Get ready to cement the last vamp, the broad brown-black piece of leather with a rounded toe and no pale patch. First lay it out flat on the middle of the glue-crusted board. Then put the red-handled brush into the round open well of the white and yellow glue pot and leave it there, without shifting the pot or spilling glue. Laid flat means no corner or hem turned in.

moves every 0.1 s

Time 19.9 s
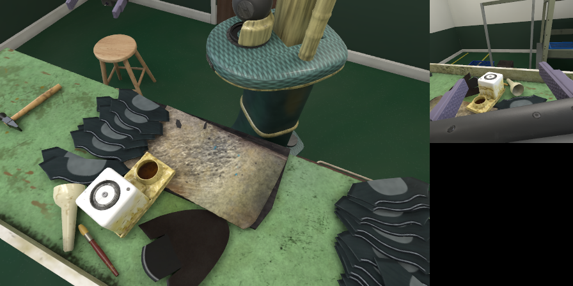C556 R422590409486509401402487512110e472520455

hold
R500503500
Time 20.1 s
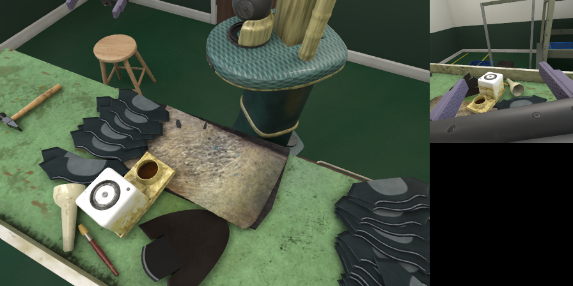C556 R422590409486509401402487512110e472520455

R500510500e500509500
R500517500e500518500
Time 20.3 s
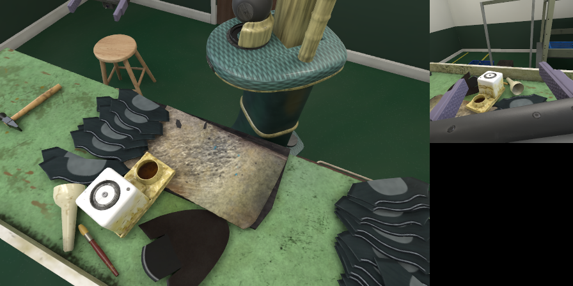C556 R422594409486509401402487512110e472522455

R500522500e500522500
R500522500e499522500
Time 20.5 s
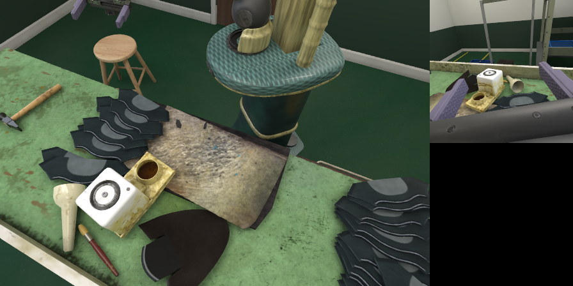C556 R422599409486509401402487512110e471527455

R500519500e501520499
R500511500e503513499
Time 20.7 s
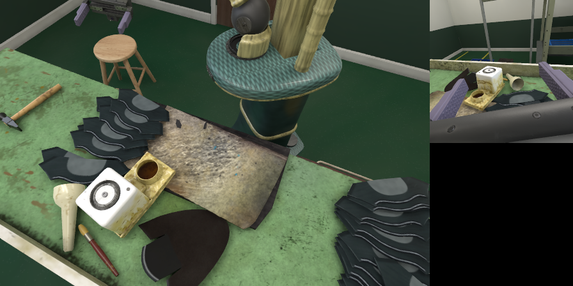C556 R422603409486509401402487512110e472531455

hold
hold
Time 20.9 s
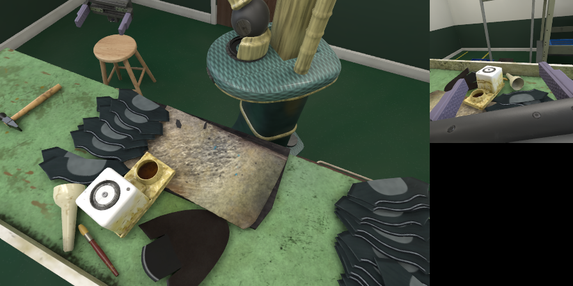C556 R422603409486509401402487512110e472533454

hold
hold
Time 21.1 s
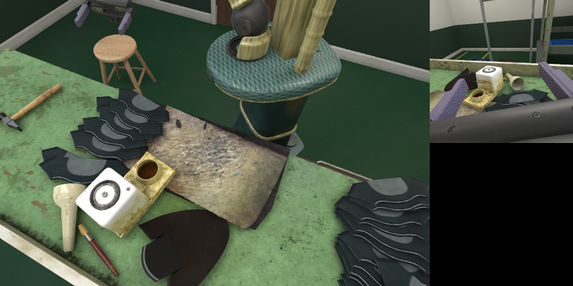C556 R422603409486509401402487512110e472533455

hold
R505502494504496502500
R510505488510491505500
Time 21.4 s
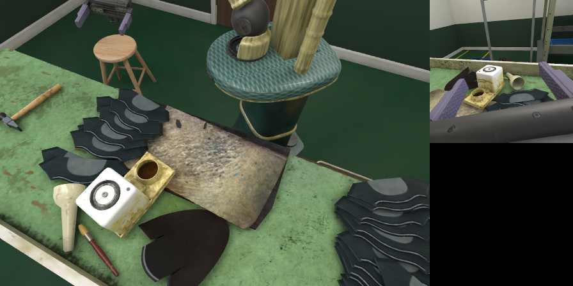C556 R423603409489511401402486510110e472532454

R514507480516485509500
R518510475520480511500
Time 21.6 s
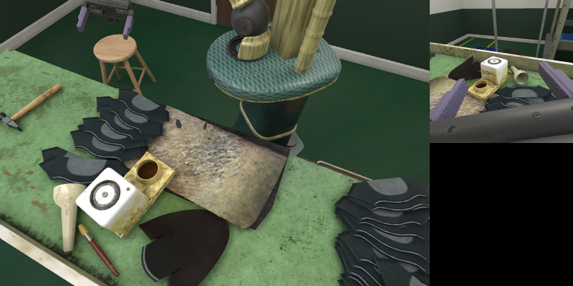C556 R426605404498522402402479497110e473530450

R520511472523478513500
R521511472524477514500
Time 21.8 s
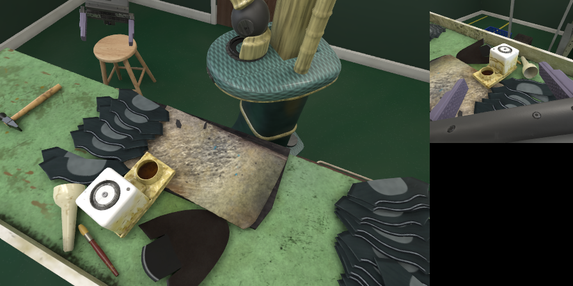C556 R429607400508534406405474482110e476527443

R521511473523476514500
R520512473522475515500
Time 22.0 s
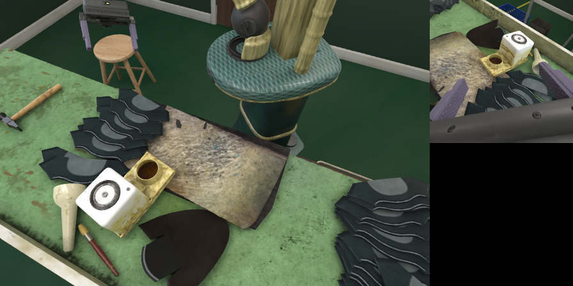C556 R435610392522555420416468455110e479523436

R519511473519474516500
R519510473517473517500
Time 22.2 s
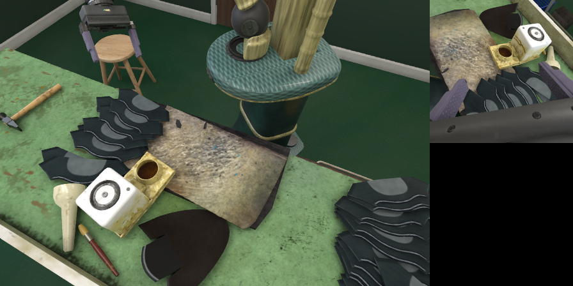C556 R438612388527566430427467440110e482521430

R518510474515472518500
R517510474513471518500
